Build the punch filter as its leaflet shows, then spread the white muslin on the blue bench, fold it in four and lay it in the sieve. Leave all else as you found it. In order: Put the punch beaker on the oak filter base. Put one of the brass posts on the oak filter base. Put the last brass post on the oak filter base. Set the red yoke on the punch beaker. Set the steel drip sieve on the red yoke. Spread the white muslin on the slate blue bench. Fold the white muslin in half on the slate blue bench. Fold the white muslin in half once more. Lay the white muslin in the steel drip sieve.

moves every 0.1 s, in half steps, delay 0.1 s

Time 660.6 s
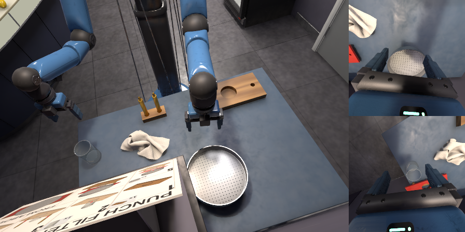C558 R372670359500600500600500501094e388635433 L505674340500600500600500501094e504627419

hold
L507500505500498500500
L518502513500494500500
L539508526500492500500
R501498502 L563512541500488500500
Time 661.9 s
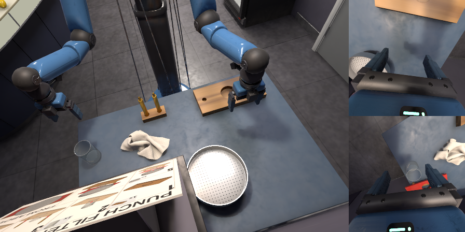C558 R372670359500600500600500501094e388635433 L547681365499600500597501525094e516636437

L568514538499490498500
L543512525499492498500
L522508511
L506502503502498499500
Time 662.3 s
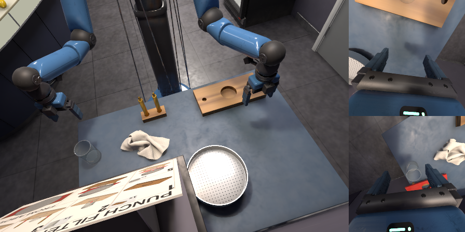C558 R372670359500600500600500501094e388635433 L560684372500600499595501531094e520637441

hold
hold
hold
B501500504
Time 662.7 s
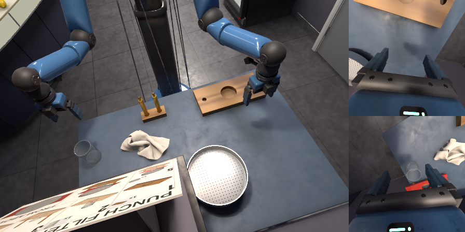C558 R372670358500600500600500501094e388635433 L560684373500600500595500532094e520636441

B503500514
B506499526
B509499539
B511499551
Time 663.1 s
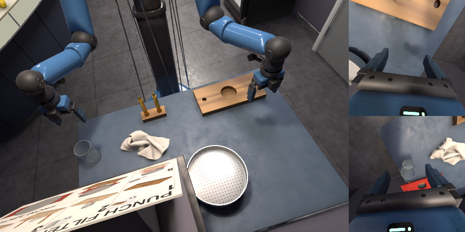C558 R379670353500600500600500507094e390635429 L567684378500600500593500537094e522636442

B513499560
B515499566
B516499572
B516498574
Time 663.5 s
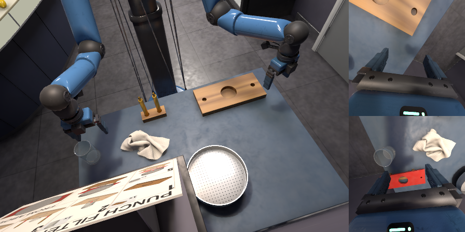C558 R406670336500600500597500525094e401635414 L585684395500600500584500554094e529636450

L501500502 B516498573
B515499570
B514499565
B513499557
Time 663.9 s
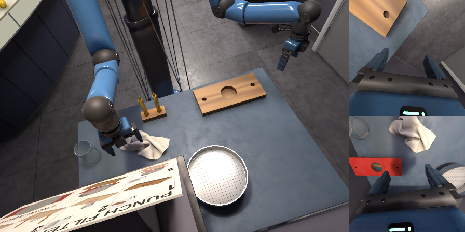C558 R440670323500600500589500546094e419635398 L602684421500600500570500571094e535636462

B511499546
B507499535
B504499522
B502500509
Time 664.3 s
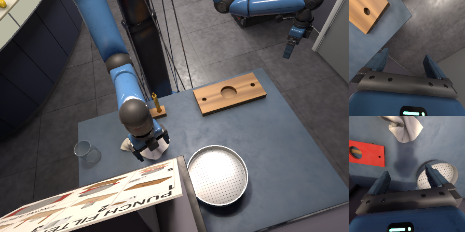C558 R462670319500600500582500557094e432635390 L610684437500600500560500580094e538636470

hold
hold
hold
hold
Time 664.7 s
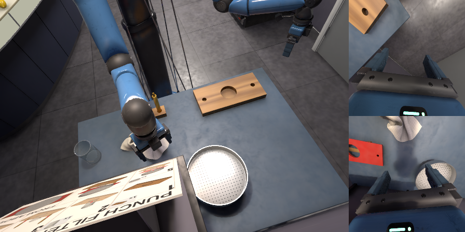C558 R462670319500600500582500558094e434635389 L610684438500600500560500580094e538636471

R485502501500504500500
R463506507497510499500
R428514514496516497500
R399520519495520496500
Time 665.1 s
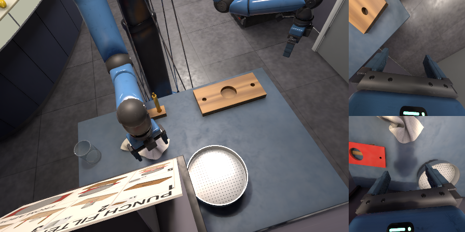C558 R457671320500600499585500553094e432636391 L610684438500600500560500580094e538636471

R383522520494522497500
R378524523495522498500
R376526524495522498500
R379528525493522499500
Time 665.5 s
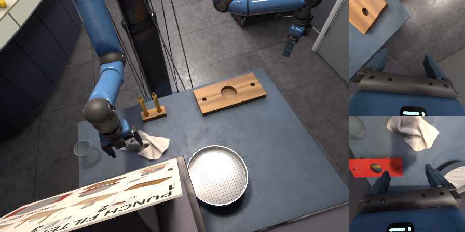C558 R431676324503600495592499539094e423640402 L610684438500600500560500580094e538636471

R379528525493522499500
R379528525493524499500
R377530525494524501500
R377532525494524501500
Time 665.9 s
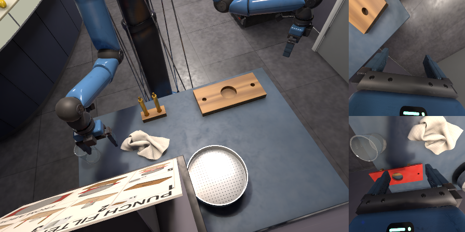C558 R405682330503599489598499522094e418642412 L610684438500600500560500580094e538636471

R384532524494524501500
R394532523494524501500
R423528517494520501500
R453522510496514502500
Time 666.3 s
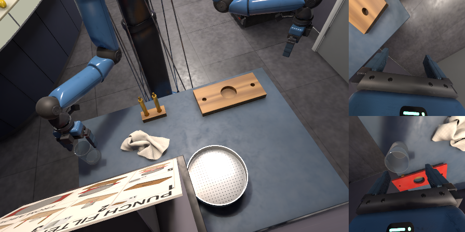C558 R381689335502599484600499504094e416642415 L610684438500600500560500580094e538636471

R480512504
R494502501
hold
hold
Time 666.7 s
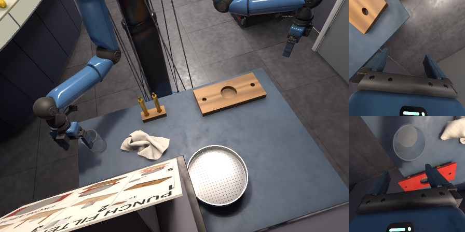C558 R377691336500598483600500500094e416642415 L610684438500600500560500580094e538636471

hold
R502512512
R505528522
R506546519
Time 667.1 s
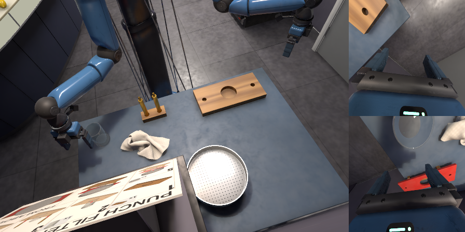C558 R377694338500599483600500500094e416642416 L610684438500600500560500580094e538636471

R504558512
R503562505
R501558502
R500544500
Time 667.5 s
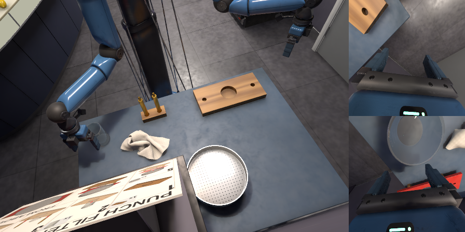C558 R378706340500599483600500500094e418643419 L610684438500600500560500580094e538636471

R500528500
R500514500
hold
hold
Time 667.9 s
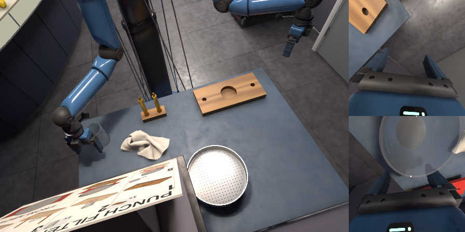C558 R378712340500599483600500500094e417643418 L610684438500600500560500580094e538636471

R500498500500502500466
hold
hold
hold
hold
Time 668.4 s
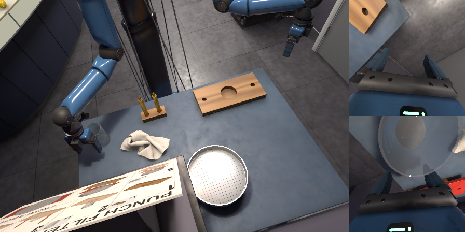C558 R378711340500599483600500499076e417643418 L610684438500600500560500580094e538636471

hold
R498498501
R498488501
R500474500
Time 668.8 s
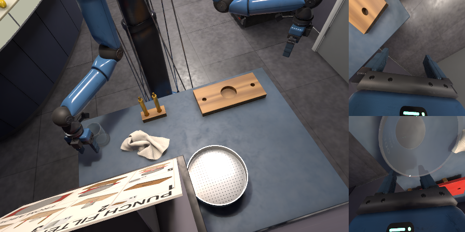C558 R378711340500599483600500499060e417643418 L610684438500600500560500580094e538636471

R500456500
R500442500
R500448500
R500466500
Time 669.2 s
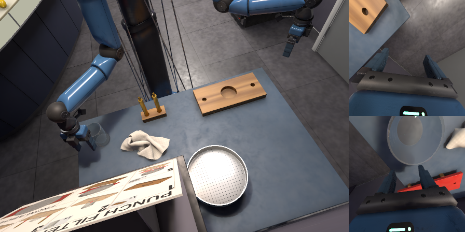C558 R378702340500598483600500499060e418643419 L610684438500600500560500580094e538636471

R500484500
hold
hold
R504490495500488500500
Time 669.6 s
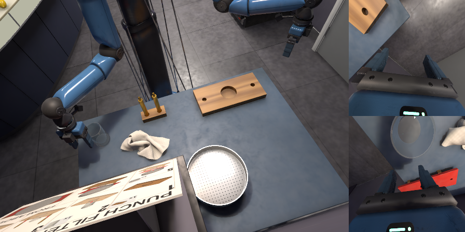C558 R378698340500598483600500499060e418643419 L610684438500600500560500580094e538636471

R509478491498476501534
R515466494498456501500
R519460501500438500500
R520464516500428500500
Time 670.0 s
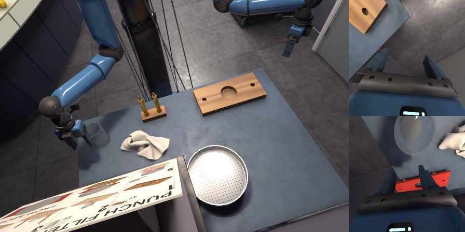C558 R380693339503598482598501519068e417643418 L610684438500600500560500580094e538636471

R519476531500424500500
R516488546500424500500
R514498556502424499500
R511510562502426499500
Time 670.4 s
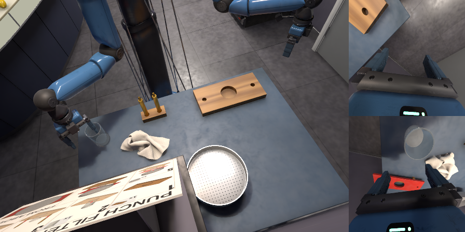C558 R384688345511598486573501568094e418643420 L610684438500600500560500580094e538636471

R506516561500432500500
R504518546500448500500
R503514526503468501500
R501508511503484501500
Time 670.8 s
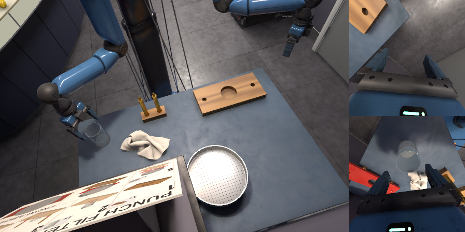C558 R386691357517598493532501595094e422643425 L610684438500600500560500580094e538636471

R499504503500496500500
hold
hold
R500498500
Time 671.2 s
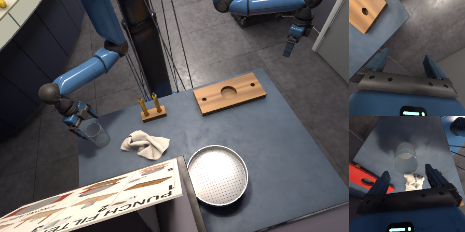C558 R386692358517598495526500597094e422643426 L610684438500600500560500580094e538636471

hold
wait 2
R497514499
R497532499
R497548499
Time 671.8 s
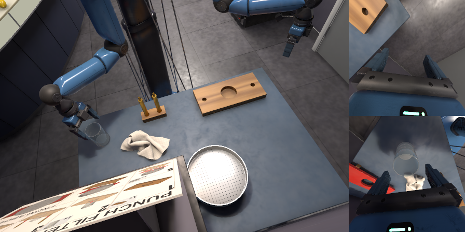C558 R385694358517598495526500597094e422643426 L610684438500600500560500580094e538636471

R500560500
R500560500
R500552500
R500538500
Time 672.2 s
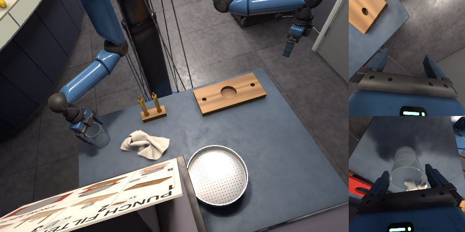C558 R385706358517598495526500597094e422643426 L610684438500600500560500580094e538636471

R500526500
R500514500
hold
hold
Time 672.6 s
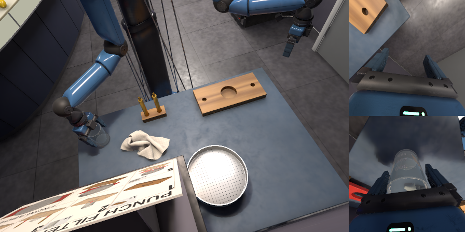C558 R385712358517598495526500597094e421643425 L610684438500600500560500580094e538636471

R498500501500500500466
hold
hold
hold
hold
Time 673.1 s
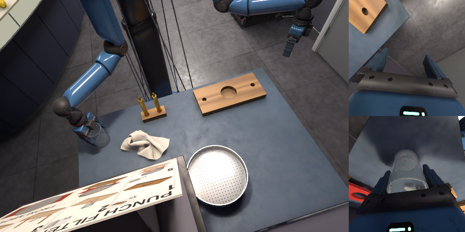C558 R385712358517598495526500597076e421643425 L610684438500600500560500580094e538636471

hold
R500496500
R500486500
R500472500
R501454502
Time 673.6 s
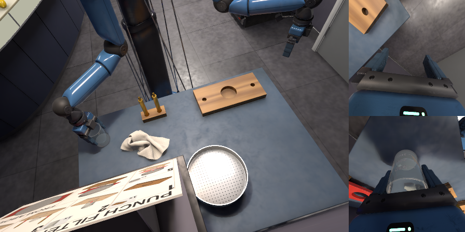C558 R385711358517598495526500597076e422643425 L610684438500600500560500580094e538636471

R500440500
R500446500
R500464500
R500482500
